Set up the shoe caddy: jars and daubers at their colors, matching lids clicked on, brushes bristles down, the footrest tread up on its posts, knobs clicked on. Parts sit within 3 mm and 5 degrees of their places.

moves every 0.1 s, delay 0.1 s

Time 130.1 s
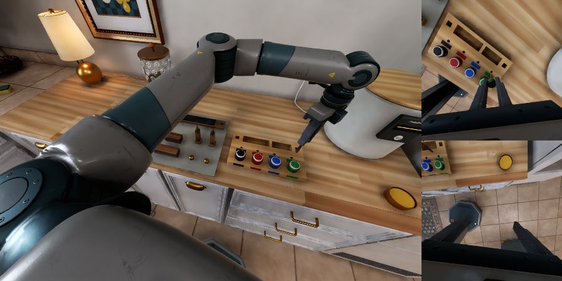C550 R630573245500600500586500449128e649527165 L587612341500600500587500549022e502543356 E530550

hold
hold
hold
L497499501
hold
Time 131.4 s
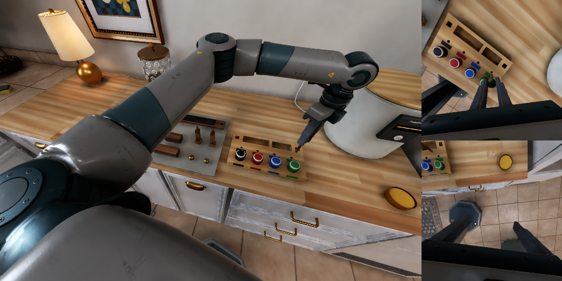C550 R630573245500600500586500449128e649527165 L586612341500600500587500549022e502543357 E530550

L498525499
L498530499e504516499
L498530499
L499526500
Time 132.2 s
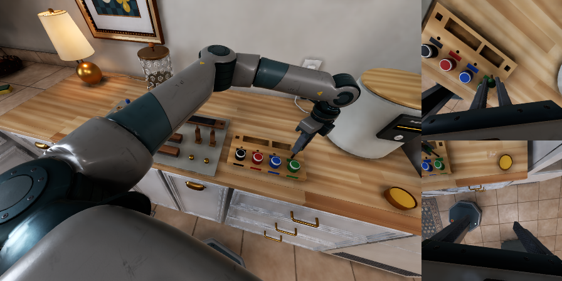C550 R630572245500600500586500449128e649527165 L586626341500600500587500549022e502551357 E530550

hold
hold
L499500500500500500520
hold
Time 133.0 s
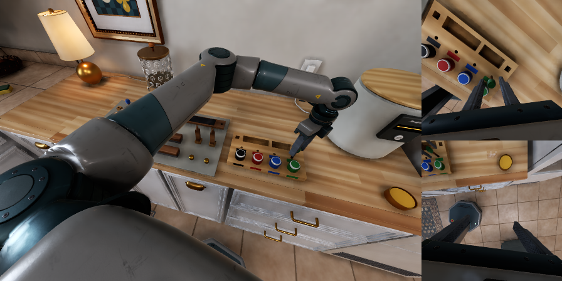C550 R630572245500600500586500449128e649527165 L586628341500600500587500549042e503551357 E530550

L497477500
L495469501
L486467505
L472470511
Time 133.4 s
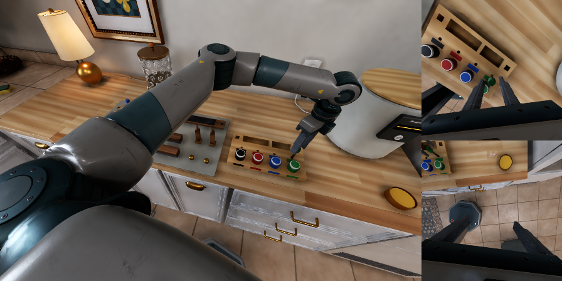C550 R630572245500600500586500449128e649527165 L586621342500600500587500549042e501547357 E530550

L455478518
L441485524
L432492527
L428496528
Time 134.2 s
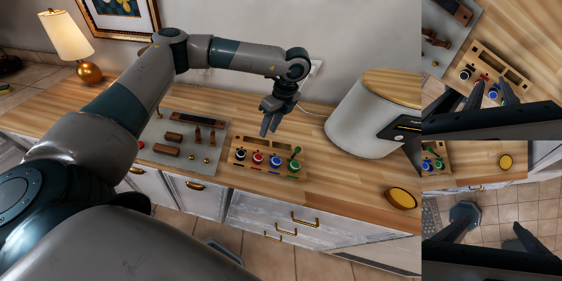C550 R630573245499600500586500449128e650527165 L550614357501600500587499549042e462543370 E530550

L427498529e428501503
L427498529e430501499
L427498529e429500495
L427498529
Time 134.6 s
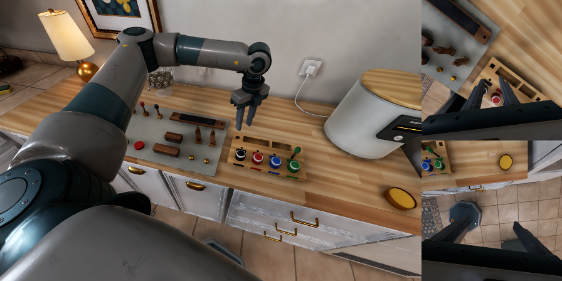C550 R630573245499600500586500449128e650527165 L531614365501600500587499549042e445543371 E530550

L427499529
L427499528
L427499529
L427499529
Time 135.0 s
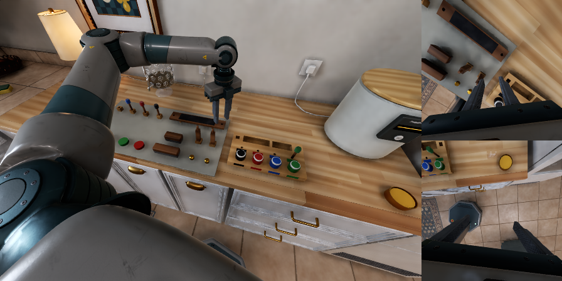C550 R630572245499600500586500449128e650527165 L508613374501600500587499549042e422544368 E530550

L427499529
L427499528e447501476
L427500528
L427499528
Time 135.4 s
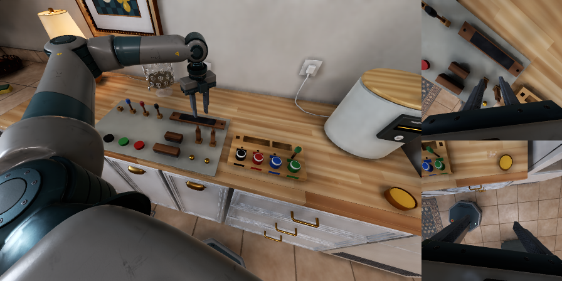C550 R630572245499600500586500449128e650527165 L483613385501600500587499549042e399546358 E530550

L427499529
L427499529
L427500529
L428500529
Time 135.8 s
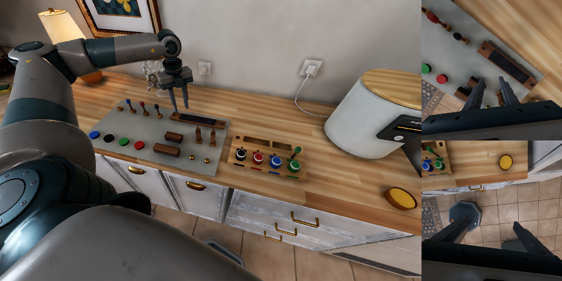C550 R631572245500600500586500449128e650527165 L463613394501600500587499549042e388547352 E530550

L428499528
L428499528
L428499528
L428499528e485500485
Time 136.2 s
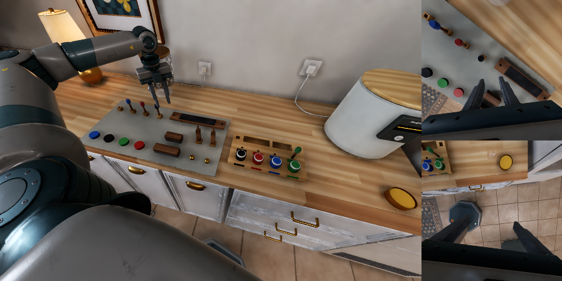C550 R631572245500600500586500449128e650527165 L437614404501600500587499549042e376549343 E530550

L428499529e488499488
L428499529e492498492
L428500528
L429500528
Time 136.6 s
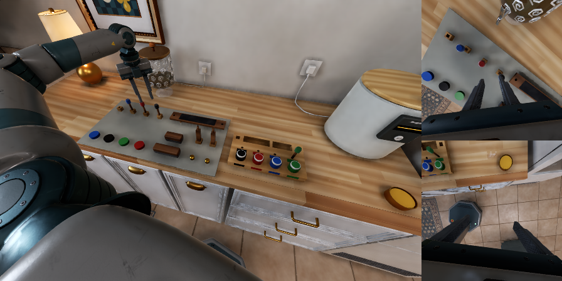C550 R631572245500600500586500449128e650527165 L417614413501600500587499549042e373549339 E530550

L432503526
L438506524
L452510519
L469514513
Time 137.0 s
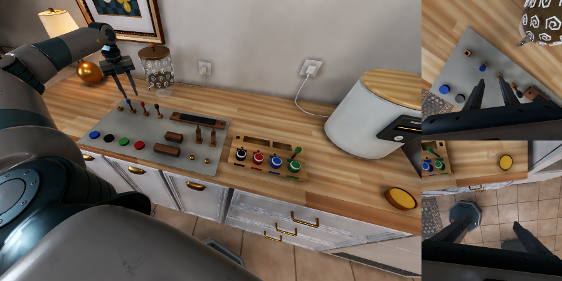C550 R631572245500600500586500449128e650527165 L396615421501600499587499549042e373549339 E530550

L484513507
hold
hold
hold
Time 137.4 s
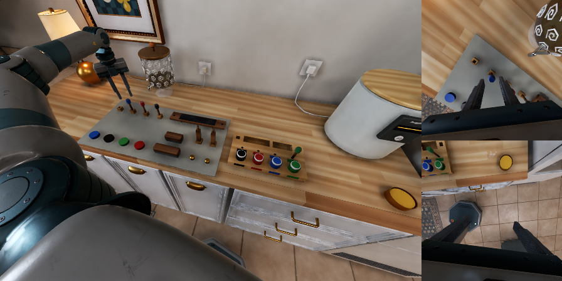C550 R631572245500600500586500449128e650527165 L388619425501600500587500549042e375550341 E530550

hold
hold
hold
L501499498
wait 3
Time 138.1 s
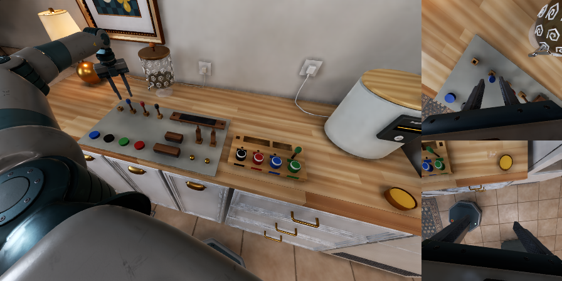C550 R631572245500600499586500449128e650527165 L388619425500600500587500549042e375550340 E530550

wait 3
L501504499
L501510498
L501518498
L501522498
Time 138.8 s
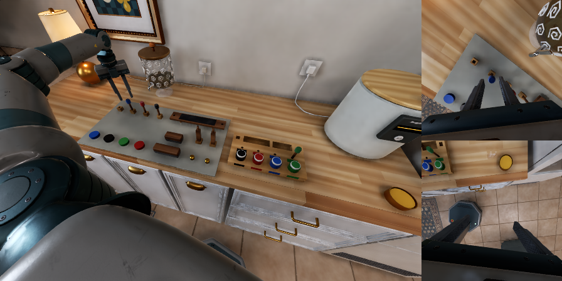C550 R631572245500600500586500449128e650527165 L388621425500600500587500549042e375551341 E530550

L501522499
L501517499
L500510499500500500500
hold
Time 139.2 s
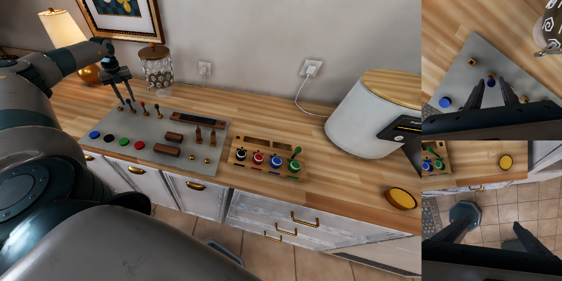C550 R631572245500600499586500449128e650527165 L388628425500600500587500549042e375552341 E530550

hold
hold
L500499498500500500460
L500499499500500500460
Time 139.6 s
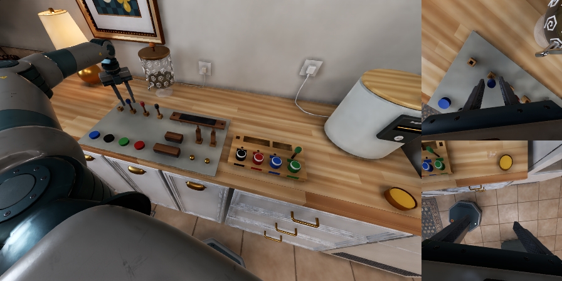C550 R631572245500600500586500449128e650527165 L388629425500600500587500549039e375553341 E530550

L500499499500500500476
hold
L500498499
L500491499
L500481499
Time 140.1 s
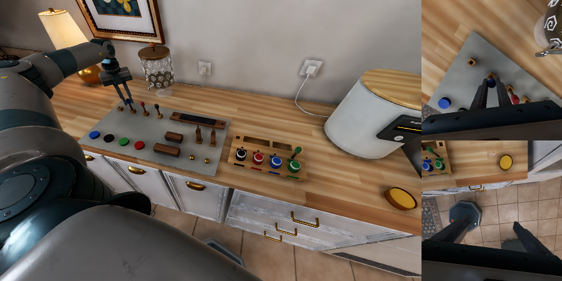C550 R631572245500600500586500449128e650527165 L388629425500600500587500549022e375553341 E530550

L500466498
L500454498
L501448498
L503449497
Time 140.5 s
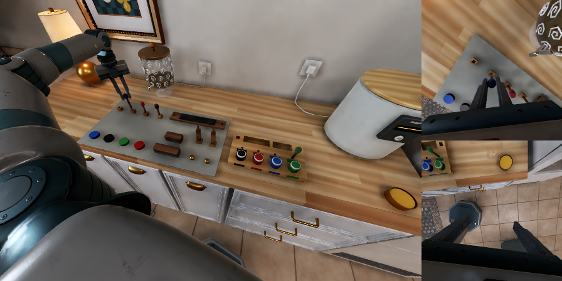C550 R631572245500600499586500449128e650527165 L388619425500600500587500549023e375551340 E530550

L513456494
L525465489e501488500
L541474481
L554482475
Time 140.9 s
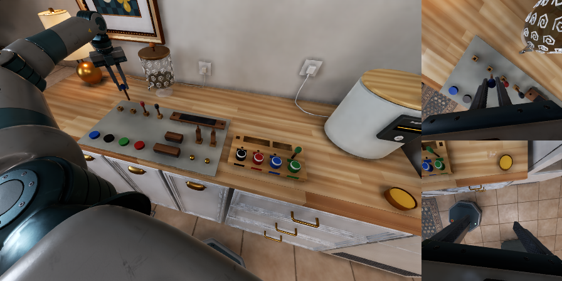C550 R631572245500600499586500449128e650527165 L393605423500600500587500549022e375548340 E530550

L564488470
L569492469
L571494468
L572495468
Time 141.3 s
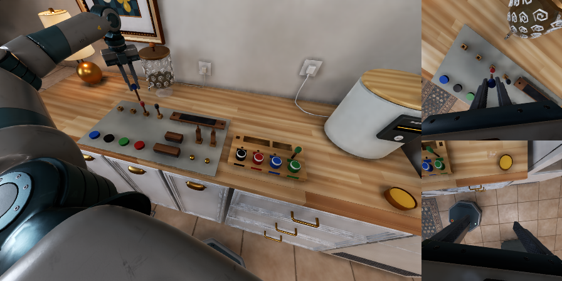C550 R631572245500600499586500449128e650527165 L412601415499600501587500549022e373546339 E530550

L572495468
L571495468
L571495468e521492518
L571495468
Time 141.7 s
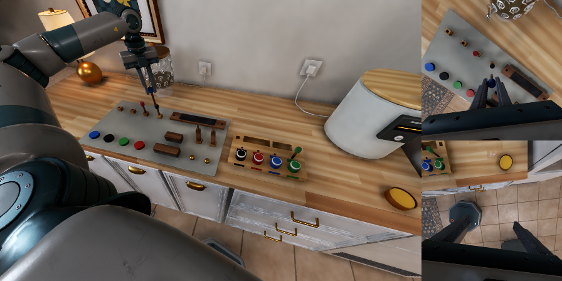C550 R631572245500600499586500449128e650527165 L434600405499600501587500549022e376546342 E530550

L571495468
L571495468
L571496468
L571496468
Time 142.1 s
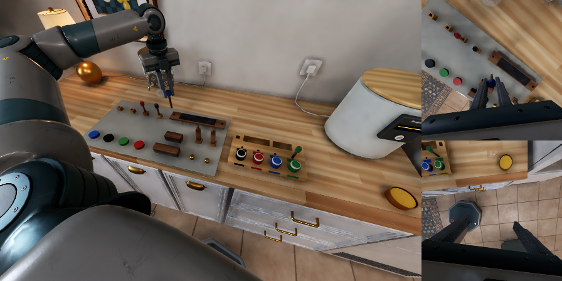C550 R631572245500600499586500449128e650527165 L456598395499600500587500549022e384543349 E530550

L571495468e544490527
L571495468e546489526
L570495468e552488526
L570496468e556490525
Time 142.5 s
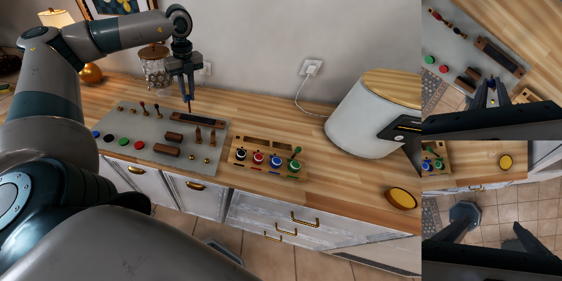C550 R630572245500600499586500449128e650527165 L482597384500600500587500549022e401539359 E530550

L570497469e558490523
L570497469
L570498469
L570497468
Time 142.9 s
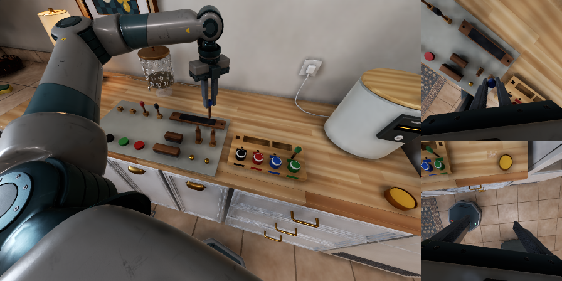C550 R630572245500600499586500449128e650527165 L501597376499600500587501549022e415537364 E530550

L570498468
L569498468e570492509
L569498469e572491505
L569498469
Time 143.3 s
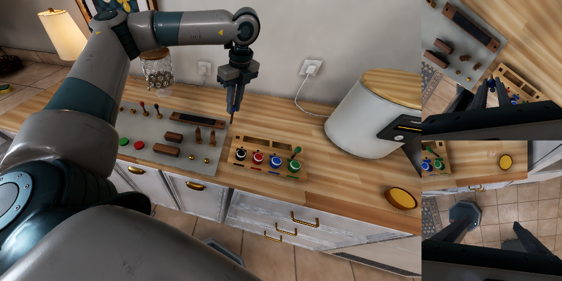C550 R630572245500600499586500449128e650527165 L524596366499600500587501549022e436534369 E530550

L569498469
L569498469
L569499469
L568500470
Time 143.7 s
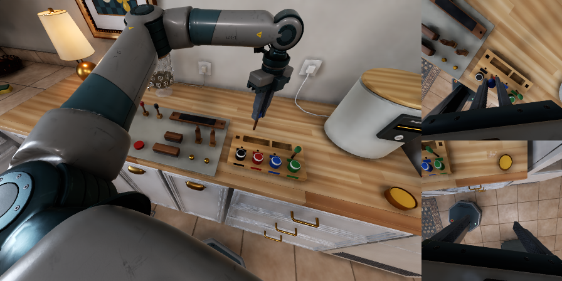C550 R630572245500600500586500449128e650527165 L546596356499600500587501549022e459532369 E530550

L562504472
L553508475e557503485
L537513482e539505489
L521514489
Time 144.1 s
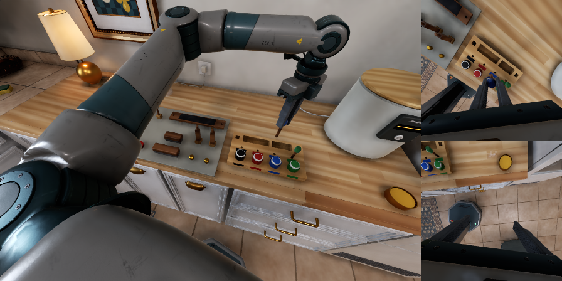C550 R630572245500600500586500449128e649527165 L565597348499600499587501549022e480532365 E530550

L509511495
hold
hold
hold
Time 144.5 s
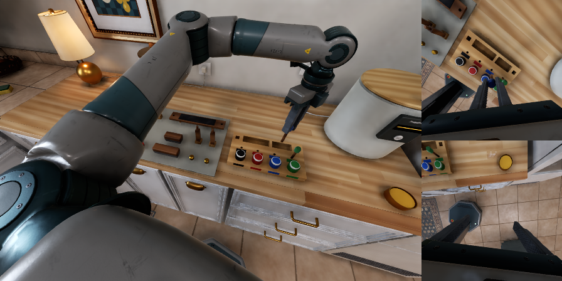C550 R630573245500600500586500449128e649527165 L570601346500600500587500549022e486534363 E530550

hold
hold
L498499500
L496499501
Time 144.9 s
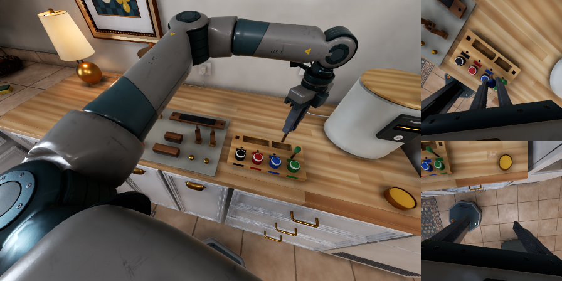C550 R630573245499600500586500449128e649527165 L570601346500600500587500549022e486534363 E530550

hold
hold
hold
hold
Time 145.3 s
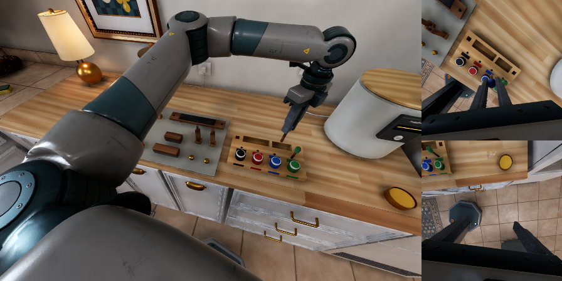C550 R630573245500600500586500449128e649527165 L569601346500600500587500549022e485534363 E530550

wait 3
L498507499
L498517499
L498532499
L499544499
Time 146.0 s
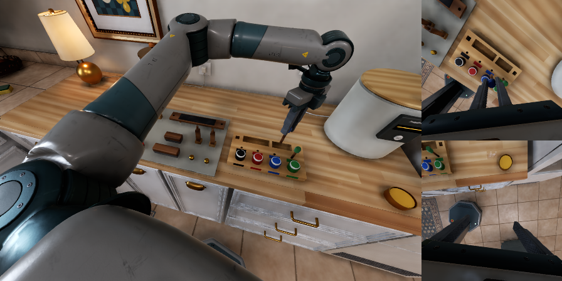C550 R630573245500600500586500449128e649527165 L569604346500600500587500549022e485535363 E530550

L499548500
L498547499
L498538499
L498531499
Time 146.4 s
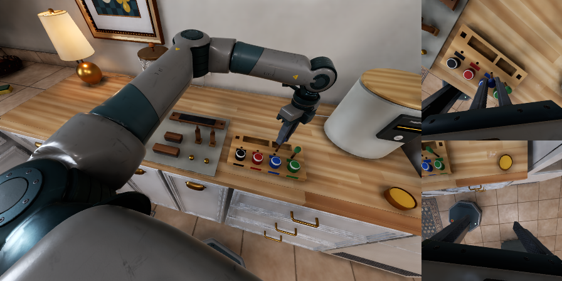C550 R630573245500600500586500449128e649527165 L569619346500600500587500549022e486543364 E530550

L498524499
L499519500
L499512500
hold
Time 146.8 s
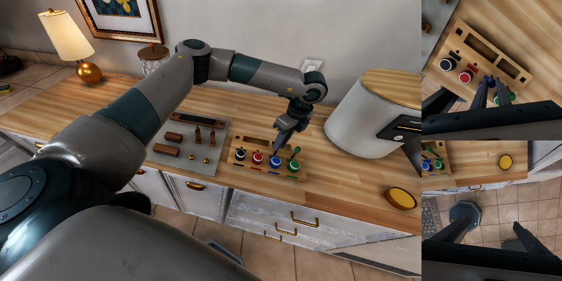C550 R630573245500600500586500449128e649527165 L569627346500600500587500549022e486549364 E530550

hold
hold
L498501500501500500520
hold
hold
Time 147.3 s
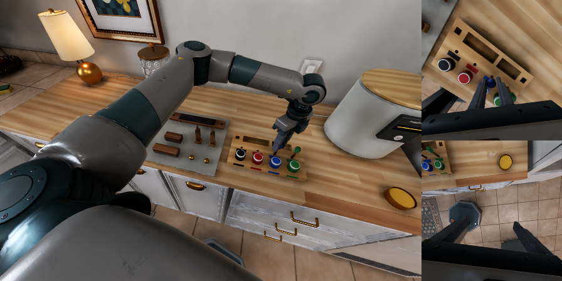C550 R630573245500600500586500449128e649527165 L569628346500600500587500549042e486550364 E530550

hold
L499494499
L499486499
L498477500
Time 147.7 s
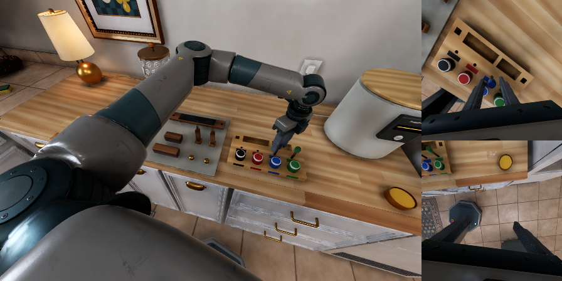C550 R630573245500600500586500449128e649527165 L569628346500600500587500549042e486550364 E530550

L495469501
L486468505
L472471511
L456478519
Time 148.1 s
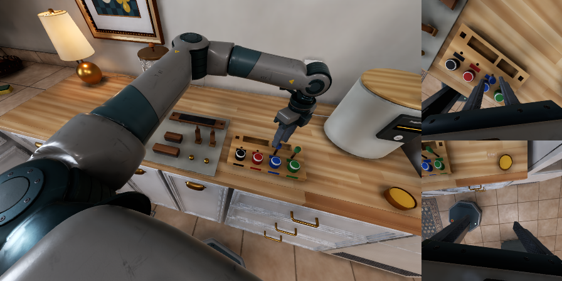C550 R630573245499600500586500449128e649527165 L566618347500600501587500549042e482544365 E530550

L442486525e442491514
L434491529499500500500e435494513
L430495530e432496510
L429497530
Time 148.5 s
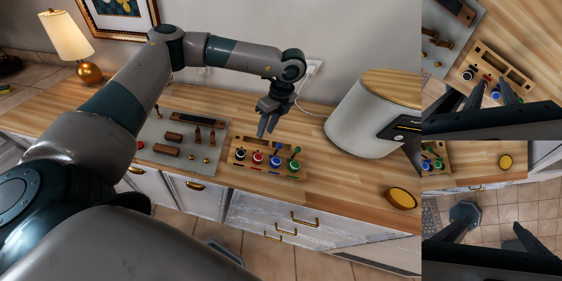C550 R630572245499600500586500449128e649527165 L550614355501600500587499549042e469541369 E530550

L429497530
L429497530
L428498530
L428498530
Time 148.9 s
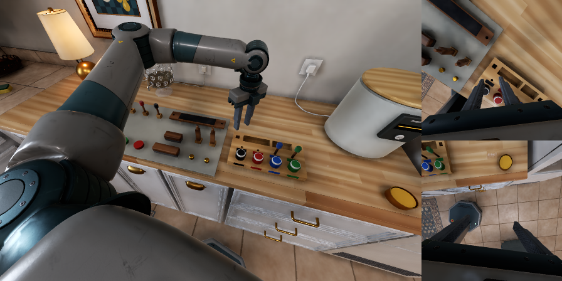C550 R630572245499600500586500449128e650527165 L528613365501600500587499549042e446541371 E530550

L428499531e432501489
L429499531
L429499531
L429499530
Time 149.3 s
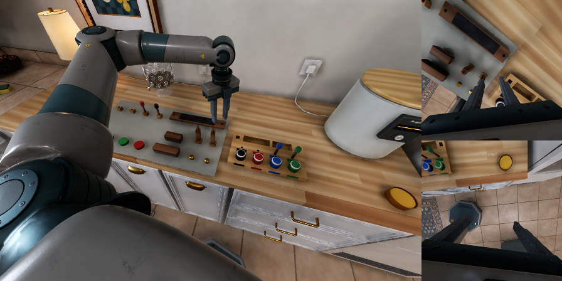C550 R630572245500600500586500449128e650527165 L506613375501600500587499549042e424542368 E530550

L429499530
L429499530
L429499530e450505476
L429499530e453504475
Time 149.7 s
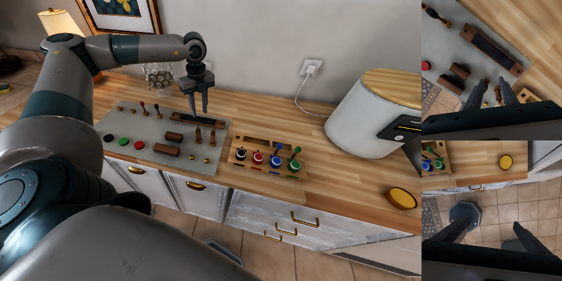C550 R630572245499600500586500449128e650527165 L484613385501600500587500549042e404544361 E530550

L429499531e458501475
L429500530
L429500530
L429499530
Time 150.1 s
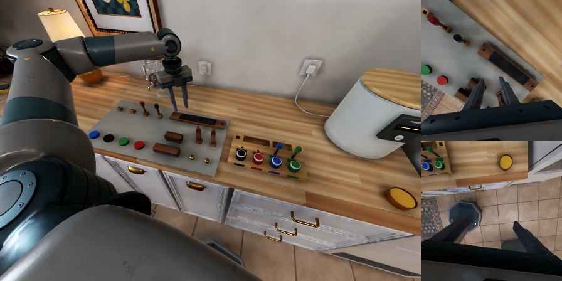C550 R631572245500600500586500449128e650527165 L462613395501600500587500549042e390545353 E530550

L429499530
L429499530
L429499530
L430499531
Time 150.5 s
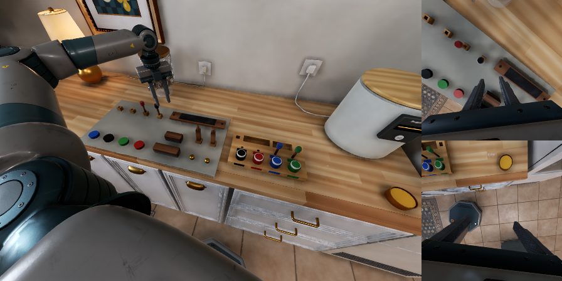C550 R631572245500600500586500449128e650527165 L440613405501600499587500549042e380547346 E530550

L430500531e488500488
L433503528
L440507525
L453511519
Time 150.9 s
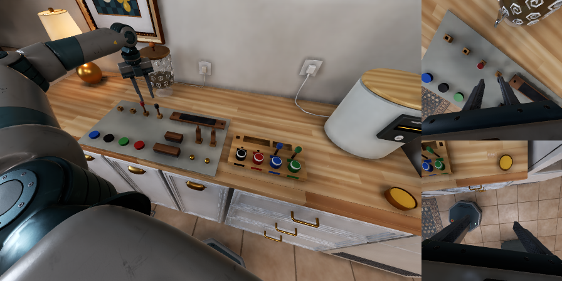C550 R631572245500600500586500449128e650527165 L418614415501600499587500549042e375548341 E530550

L469514513
L484513507
L493508502
L498503500
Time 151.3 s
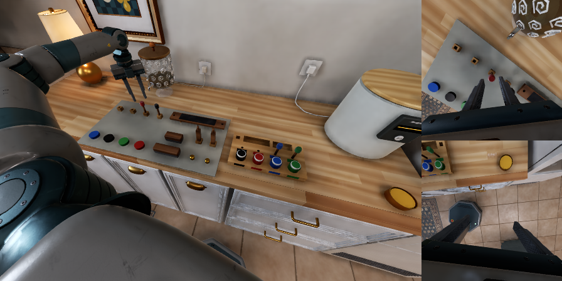C550 R631572245500600500586500449128e650527165 L408619419500600499587500549042e375549341 E530550

hold
hold
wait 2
L501499498
L502499498
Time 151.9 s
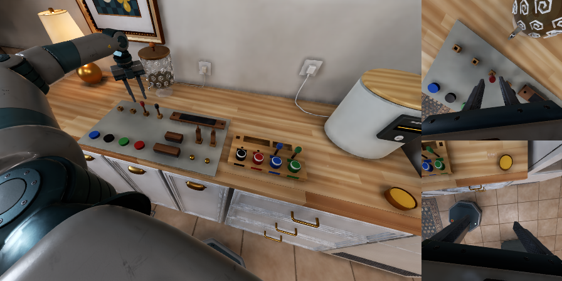C550 R631572245500600500586500449128e650527165 L408619419500600500587500549042e375550341 E530550

hold
hold
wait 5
L500504499
L500510499
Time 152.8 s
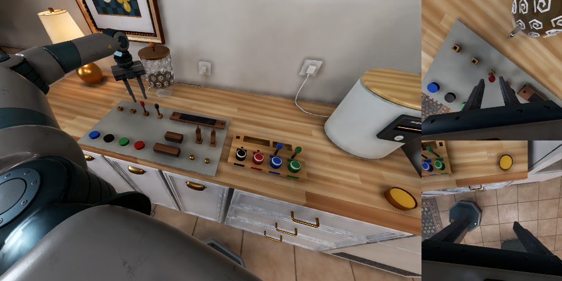C550 R631572245500600500586500449128e650527165 L408619419500600500587500549042e375550341 E530550

L500518499
L500523498
L500522499
L500518498
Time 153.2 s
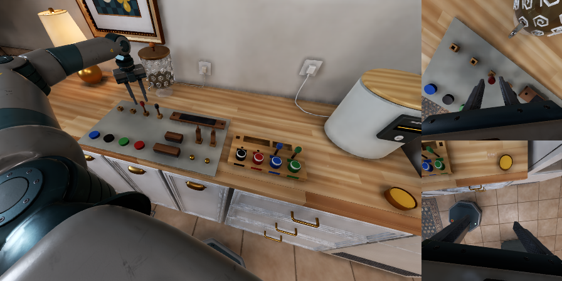C550 R631572245500600500586500449128e650527165 L409624419500600500587500549042e375551341 E530550

hold
hold
hold
L500499499
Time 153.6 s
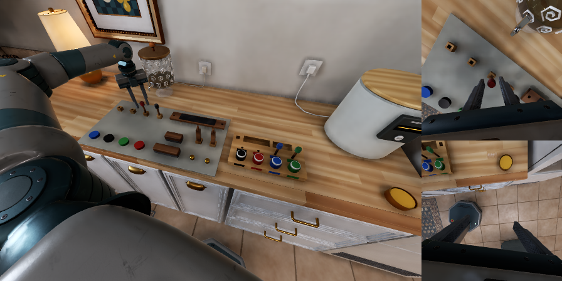C550 R631572245500600499586500449128e650527165 L409629419500600500587500549042e375552341 E530550

hold
hold
L500499499500500500460
L500499499500500500460
L500499499500500500473
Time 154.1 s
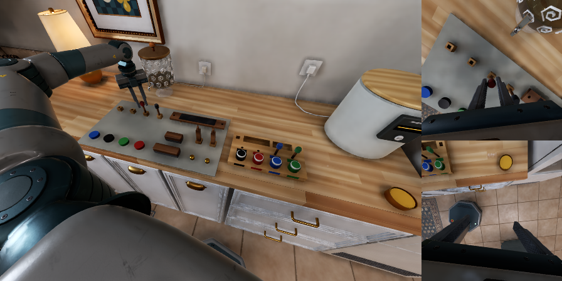C550 R631572245500600500586500449128e650527165 L409629419500600500587500549022e375552341 E530550

hold
L500495499
L500487499
L500475499
L500461499
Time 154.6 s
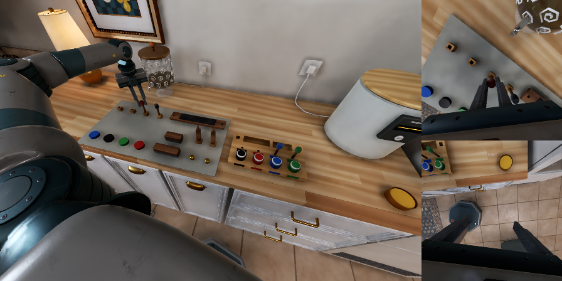C550 R631572245500600499586500449128e650527165 L409627419500600500587500549022e375552341 E530550

L500452498
L501449498
L507454495
L518462490e504489503
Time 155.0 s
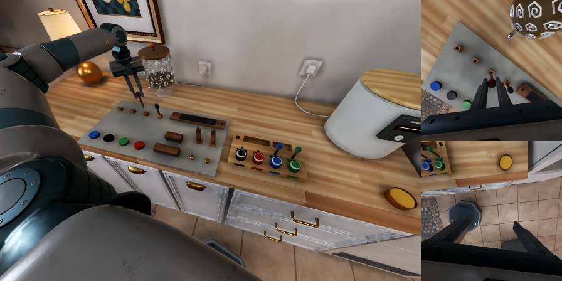C550 R631572245500600500586500449128e650527165 L409611419500600500587500549022e375548341 E530550

L533470484e504490503
L548478476e505492504
L559484471e508494507
L565490468e511496510
